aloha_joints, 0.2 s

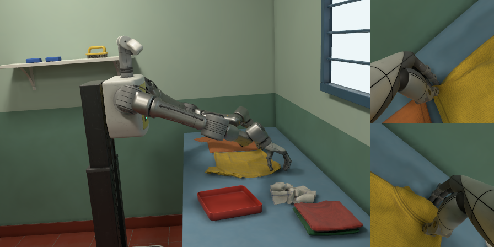R joints 67 23 -86 69 36 -56 82, 782 -31 819, 0 0 -100, 100 -1 0, 51, tips 13 17 134, 25 84 136, 7 85 135, -12 85 131. L joints 41 43 -46 82 36 -56 39, 763 300 831, 0 0 -100, -100 9 0, 0, tips 18 -45 133, 25 -60 135, 6 -60 135, -11 -55 131. Torso joints 754. Base. Camera 336 -1795 1482, -1 98 -22, 100 -1 -7
[0.717, 0.747, -0.804, 1.433, 0.629, -0.979, 0.678, 0.00, 0.018, -0.045, 0.133, 0.025, -0.060, 0.135, 0.006, -0.060, 0.135, -0.011, -0.055, 0.131, 1.176, 0.410, -1.509, 1.207, 0.633, -0.970, 1.428, 0.49, 0.013, 0.017, 0.134, 0.025, 0.084, 0.136, 0.007, 0.085, 0.135, -0.012, 0.085, 0.131, 0.754, 0.000, 0.000, 0.000]

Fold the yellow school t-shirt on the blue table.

[0.717, 0.746, -0.804, 1.431, 0.629, -0.979, 0.677, 0.00, 0.019, -0.057, 0.128, 0.023, -0.050, 0.131, 0.006, -0.056, 0.133, -0.011, -0.055, 0.131, 1.172, 0.405, -1.510, 1.198, 0.630, -0.964, 1.428, 0.50, 0.013, 0.018, 0.134, 0.025, 0.084, 0.136, 0.007, 0.085, 0.135, -0.012, 0.084, 0.132, 0.754, 0.000, 0.000, 0.000]
